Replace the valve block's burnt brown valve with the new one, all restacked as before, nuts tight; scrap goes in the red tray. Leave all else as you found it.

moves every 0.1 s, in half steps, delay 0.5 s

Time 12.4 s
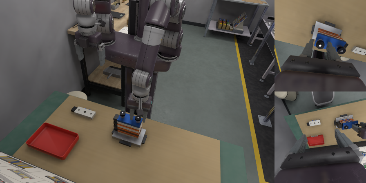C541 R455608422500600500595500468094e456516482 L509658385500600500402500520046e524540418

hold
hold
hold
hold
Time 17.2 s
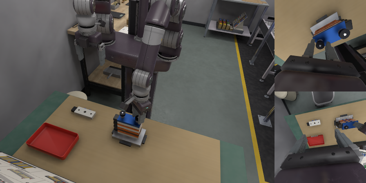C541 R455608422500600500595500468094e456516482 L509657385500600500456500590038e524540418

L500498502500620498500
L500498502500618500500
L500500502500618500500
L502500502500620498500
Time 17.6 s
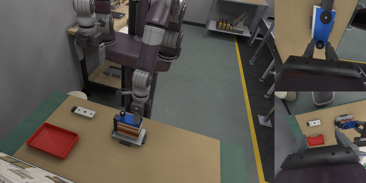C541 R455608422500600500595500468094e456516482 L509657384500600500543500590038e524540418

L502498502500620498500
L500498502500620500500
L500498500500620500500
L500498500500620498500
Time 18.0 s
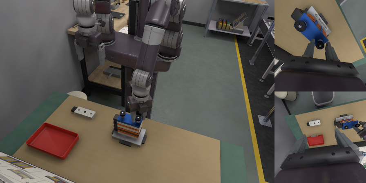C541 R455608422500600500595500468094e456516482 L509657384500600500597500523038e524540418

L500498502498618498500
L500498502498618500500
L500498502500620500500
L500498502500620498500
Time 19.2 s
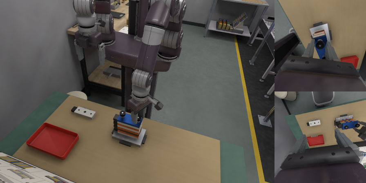C541 R455608422500600500595500468094e456516482 L509657384500600500422500437038e524541418

hold
L500498502500492500500
L500498502500450500500
L500498502500404500500
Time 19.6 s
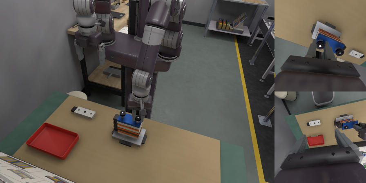C541 R455608422500600500595500468094e456516482 L509657384500600500401500515027e524541418

L500498502500384500500
L500498502500382500500
L500498502500380500500
L500498502500380502500
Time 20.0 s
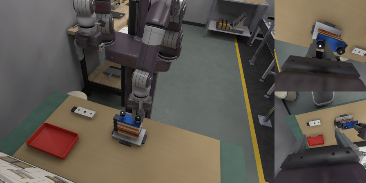C541 R455608422500600500595500468094e456516482 L509657384500600500401500513027e524541418

L500498502500380502500
L500498502500380502500
L500498502500380502500
L500498502500380502500
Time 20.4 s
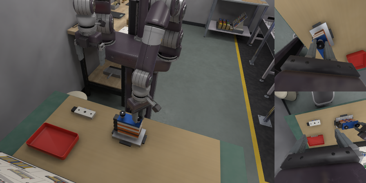C541 R455608422500600500595500468094e456516482 L509657384500600500425500434027e524541418

L500498502500380500500
L500498500500380500500
L500498500500380502500
L500498500500382502500
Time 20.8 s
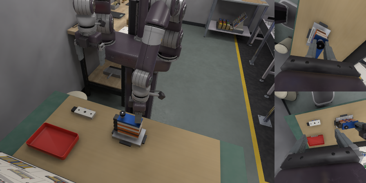C541 R455608422500600500595500468094e456516482 L509657384500600500505500400027e524541418

L500498500500380502500
L500498500500380502500
L500498500498380502500
L500498500498380502500
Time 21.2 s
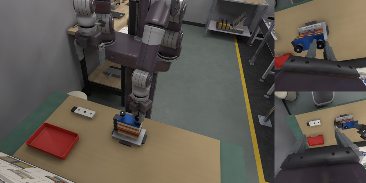C541 R455608422500600500595500468094e456516482 L509657384500600500582500442027e524541418

L500498500498380502500
L500498500498380502500
L500498500498380502500
L500498500498382502500
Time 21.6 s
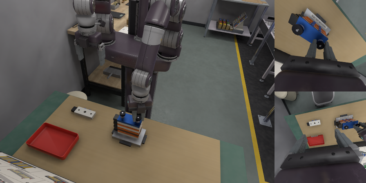C541 R455608422500600500595500468094e456516482 L509657384501600500596499527027e524541418

L500498500498382502500
L500498502498380502500
L500498502498380502500
L500498502498388500500
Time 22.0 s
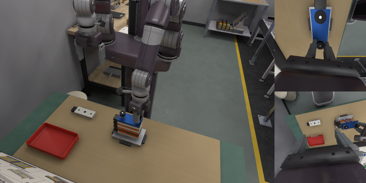C541 R455608422500600500595500468094e456516482 L509657384501600501538499592027e524541418

L500498502498430500500
L500498502498476500500
L500498502500496500500
hold
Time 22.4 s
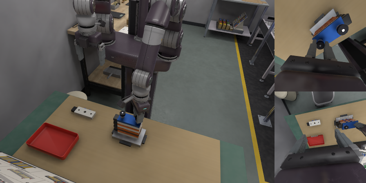C541 R455608422500600500595500468094e456516482 L509657384500600501452499588027e524541418

hold
L500498502500500500511
hold
hold
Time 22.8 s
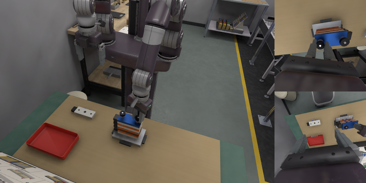C541 R455608422500600500595500468094e456516482 L509657384500600500420500560027e525541419

hold
L502498502500508500500
Re500502500 L502498502500550500500e496496494
L500498502498594498500
L500500502498616498500
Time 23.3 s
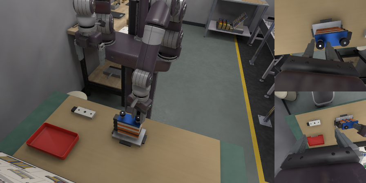C541 R455608422500600500595500468094e456516482 L509657384500600500420500560038e525541419

L500498502500620500500
L500498502500620500500
L500498502500620498500
L500498502500620498500
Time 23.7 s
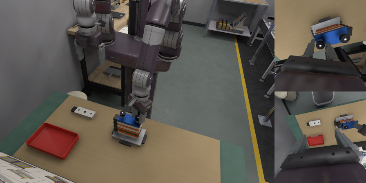C541 R455608422500600500595500468094e456516482 L509657384500600500437500578038e524540418

L502498502500618500500
L502498502500618500500
L500498502500620498500
L500500502500620498500
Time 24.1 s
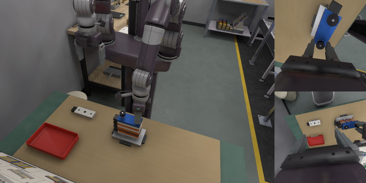C541 R455608422500600500595500468094e456516482 L509657384500600500522500598038e524540418

L500500502500618498500
L500498502500620500500
L500498502500620500500
L502498502500618498500
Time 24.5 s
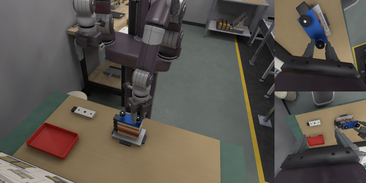C541 R455608422500600500595500468094e456516482 L509657384500600500584500554038e524540418

L502498502500618498500
L500498502500620500500
L500498502500620500500
L500498502498620498500
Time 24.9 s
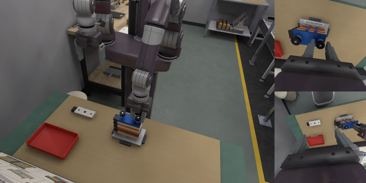C541 R455608422500600500595500468094e456516482 L509657384500600500590500456038e524540418

L500498502498620498500
L500498502500618500500
L500498502500618500500
L502498502500620500500
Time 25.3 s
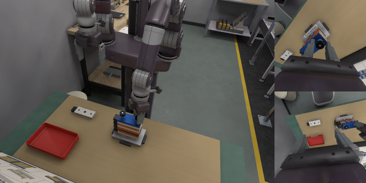C541 R455608422500600500595500468094e456516482 L509657384500600500522501403038e524540418

L502498502498620500500
L500500502498620500500
L500500502500610498462
L500498502500568498500
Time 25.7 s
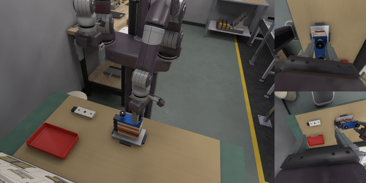C541 R455608422500600500595500468094e456516482 L509657384500600500438500422038e524540418

L500498502500524500500
hold
L500498502498492500500
L500498502500450502500
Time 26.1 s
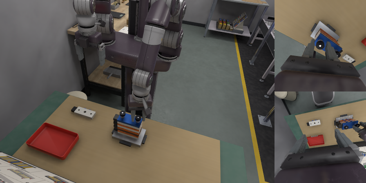C541 R455608422500600500595500468094e456516482 L509657384500600500400500500038e524540418

L500498502500406502500
L500496502500384502500
L500496502500380502500
L500496502498380502500
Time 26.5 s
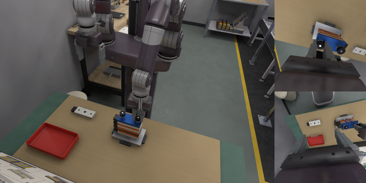C541 R455608422500600500595500468094e456516482 L509657384500600500402500519025e524540418

L500496502498380502500
L500496502498382502500
L500496502500380502500
L500496502500380502500
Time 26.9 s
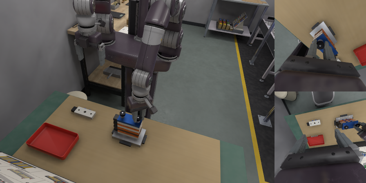C541 R455608422500600500595500468094e456516482 L509657384500600500412501452025e524540418

L500496502498380502500
L500496500498380502500
L500496500500382502500
L500496500500382502500
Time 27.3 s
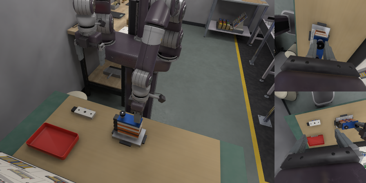C541 R455608422500600500595500468094e456516483 L509657384500600500483500402025e524540418

L500496500500380502500
L500496500498380502500
L500496500498380502500
L500496500498380502500
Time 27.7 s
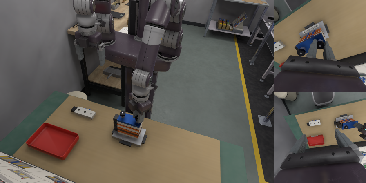C541 R455608422500600500595500468094e456516483 L509657384500600500566500425025e524540418

L500496500498380502500
L500496500498380502500
L500496500498380502500
L500496500498380502500
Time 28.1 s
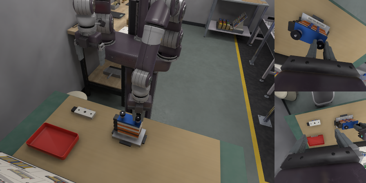C541 R455608422500600500595500468094e456516482 L509657384501600500600499505025e524540418

L500496500498380502500
L500496500498382502500
L500496502498380502500
L500496502498380500500
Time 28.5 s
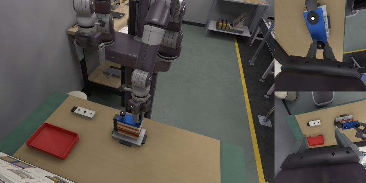C541 R455608422500600500595500468094e456516482 L509657384501600501558499581025e524540418

L500496502498388500500
L500496502498430500500
hold
hold
